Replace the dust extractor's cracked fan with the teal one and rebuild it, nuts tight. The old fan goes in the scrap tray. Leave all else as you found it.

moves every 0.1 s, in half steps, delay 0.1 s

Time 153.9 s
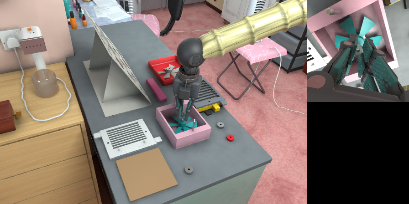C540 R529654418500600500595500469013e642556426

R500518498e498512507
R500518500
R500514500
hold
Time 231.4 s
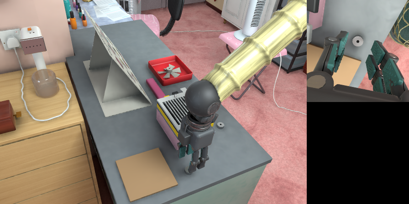C540 R530657372500600500545500411046e626539413

R498542500500500498490
R496546501
R498538499
R501532498e487516507
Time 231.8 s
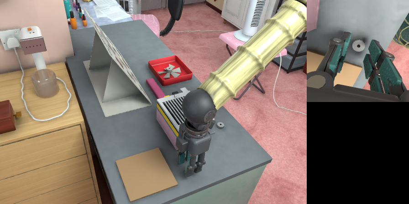C540 R530665372501600500545500411036e622541413

R500524500
R498514500
hold
hold
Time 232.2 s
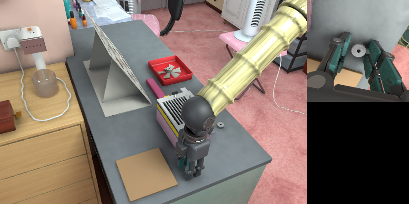C540 R530670372501600500545500411036e619544414

R502500500500500500464
hold
hold
hold
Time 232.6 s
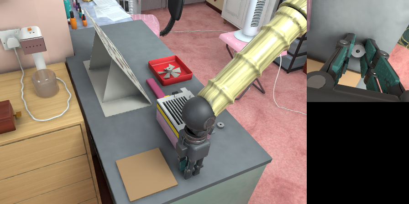C540 R530670372500600500545500411022e619544414

hold
hold
R500486500
R500466500500498500500
R501438504500488502500
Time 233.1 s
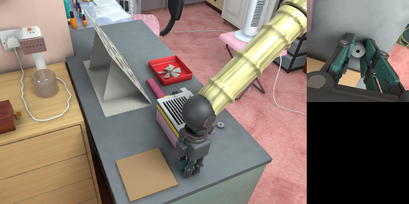C540 R530669372501600500545500411021e620543414

R501414512500474502500e555486505
R506400523500450500500e565500515
R508400535500428498500e567510521
R510418541500414498500e559524525
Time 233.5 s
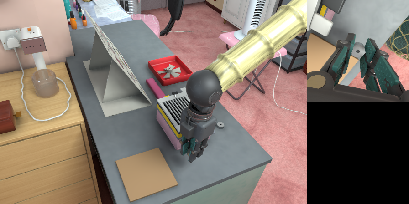C540 R531652375499600500562501422021e631540415

R508440541500408500500e548534528
R508464543502406500500e538542530
R509480545502404500500e530544530
R509490545502404500500e528546530
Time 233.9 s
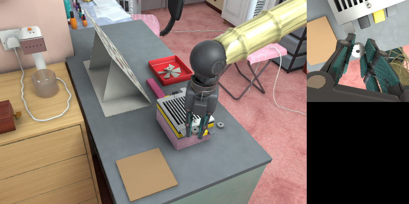C540 R533637385500600500599500486021e642547421

R511490545500404500500e527544526
R510492543500404500500e526540523
R508490543502404500500e523538519
R508490541502408500500e521536518
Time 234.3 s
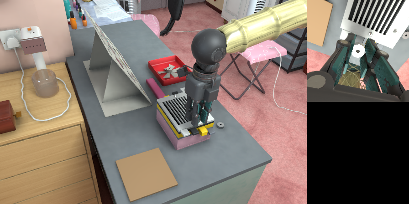C540 R535635395500600500583500556021e648556427

R509490539502416500500e520532516
R507492529500434500500
R503498514500468500500
hold
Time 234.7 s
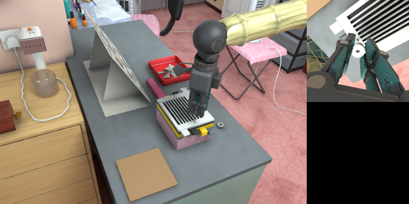C540 R536633402500600499542500591021e652563430

R500498498
hold
R500500500500500500500
hold
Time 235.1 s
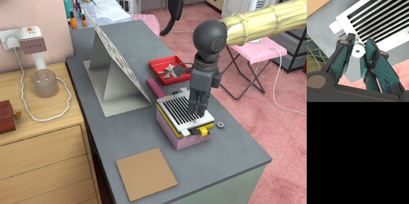C540 R536633402500600500541500591021e653563431

R499514496
R499530496
R499536496
R499534496
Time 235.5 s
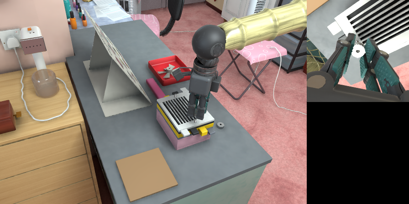C540 R536638402500600500541500591021e652564431

R501526498
R501518498
R500514500e499512504
R500516500
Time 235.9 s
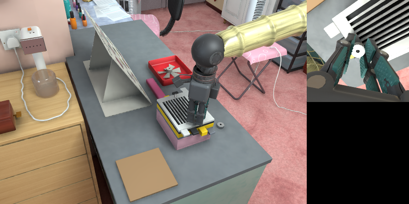C540 R536643401500600500541500591021e651566432

hold
hold
R500502500500542500500
R500502500500586500500e498480492
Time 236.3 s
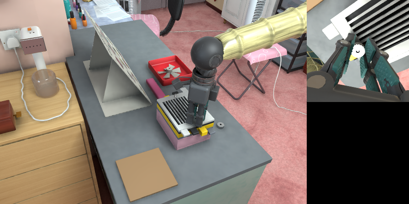C540 R536644401500600500544500590021e651567432

R500502500500602500500
R500502500500602500500e497474488
R500502500500604500500
R500500500498604500500e497474486
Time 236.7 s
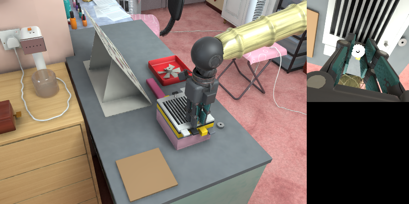C540 R536644401500600500594500535021e651562430

R500500500498606500500
R500500500500606500500e496470484
R500500500500606500500
R500500500498608500500e493466481
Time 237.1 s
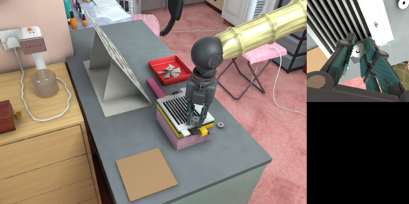C540 R536644401500600500591500458021e650555427

R500500500500608500500
R500500500500608500500e490462478
R500500500498608500500
R500500500498608500500e487460472
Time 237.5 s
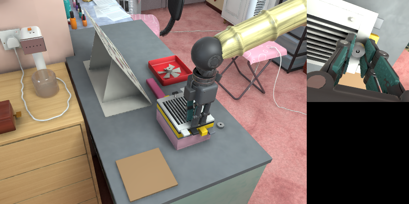C540 R536644401500600500532500405021e648547422

R500500500500608498500
R500500500498608499500e484456467
R500500500498610500500e483456465
R500500500498614500500e478452458
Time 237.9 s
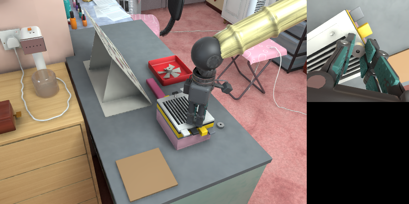C540 R536644401500600500453500412021e645537415

R500500498498614500500e477450454
R500500498498612500500
R500500498498614500500e468446444
R500500498500618500500e463446439
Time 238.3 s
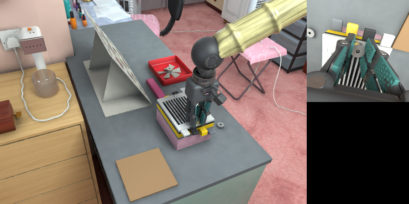C540 R536644401500600500403500477021e640526405

R500500498500620498500
R500500498498618499500e453448425
R498500499500618498500e451452423
R498500499500608498514
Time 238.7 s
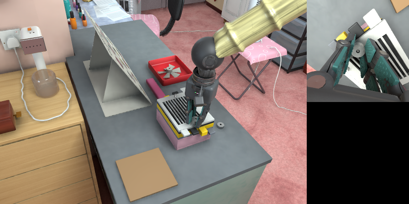C540 R536644401500600500422500562021e632514390

R498500500500564498500
hold
R500500502500502500500
R502498500500488500500
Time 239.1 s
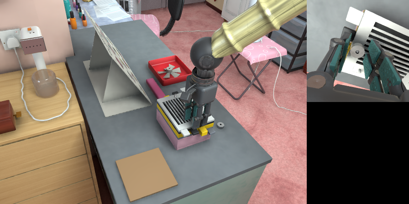C540 R536645402500600500452500588035e625508379

R499498496500444500500e529520542
R500498498500402500500e548540573
R503500503500384500500e553550582
R500500502502382500500e550556579
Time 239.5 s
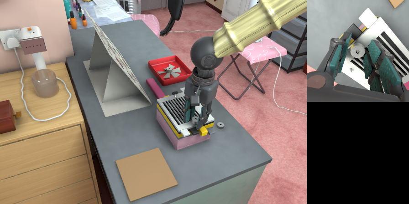C540 R536644401500600500416500554035e630513387

R498498499502382500500
R500500498500382500500e539558567
R500500500500384500500
R500502500500388500500e530558557
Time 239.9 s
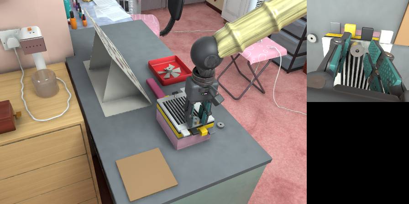C540 R536644401500600500405500468035e640525403

R500500498500388500500
R500500500500388500500e523556546
R500500500500390500500
R500502498500392500500e517550537
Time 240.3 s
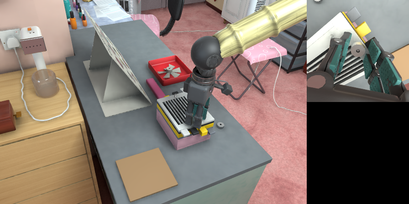C540 R536644402500600500461500408035e645536414

R500500498500392500500
R500500500500392500500e513544530
R500500500500392500500
R500500498500392500500e510542526
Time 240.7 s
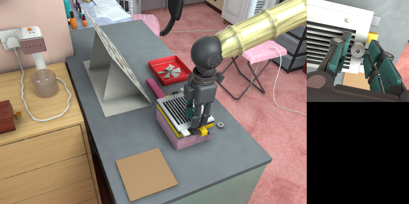C540 R536644401500600500540500408035e648546421

R500500498500394502500
R500502500500394502500e507538521
R500500500500392500500
R500500500502394500500e504534517
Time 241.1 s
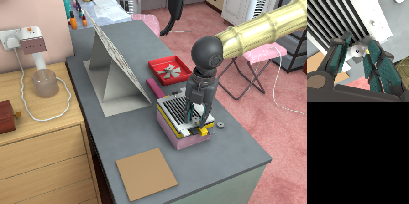C540 R536644401500600500594500466035e650555426

R500500498502396500500
R500500498500396500500e504532516
R498500499500398500500
R500500500500398500500e503530514
